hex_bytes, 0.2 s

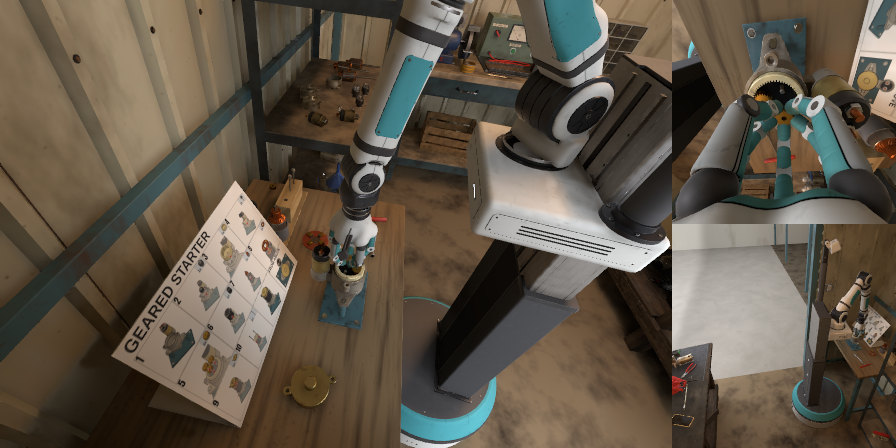R 79 574 478, 0 100 0, -36 0 93, 16, tips 0 -16 146, 16 -5 146, 10 13 146, -9 13 146, -15 -5 146. Camera 1498, 6 70 72, 100 -8 0

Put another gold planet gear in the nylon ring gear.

800800800800800800FE08007EC80C8147F780C81481680D7F581780A800800800
